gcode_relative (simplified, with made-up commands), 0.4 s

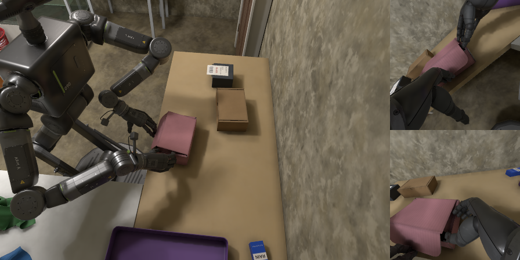R 462 -82 86, -6 72 -70, 100 4 -5, 51, tips 17 15 124, 21 80 125, 4 80 126, -13 80 122, -27 82 109. L 313 7 48, 8 0 -100, -99 -10 -8, 96, tips 15 12 123, 21 -105 125, 4 -102 126, -12 -104 122, -28 -103 103. Base. Camera 743 -601 1053, -16 56 -81, 96 29 1

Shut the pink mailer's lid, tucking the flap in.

T1 G91 G1 X0.3 Y0.3 Z0.3 A0.1 B0.1 C-0.2 S47.4
T1 M100 (index) 0.9 -0.2 0.4
T1 M100 (middle) 0.7 -0.6 -0.9
T2 G91 G1 X39.8 Y3.7 Z30.7 A0.7 B-4.4 C-0.2 S95.7
T2 M100 (middle) 0.1 -3.7 -0.6
T2 M100 (ring) 0.0 -2.0 -0.4
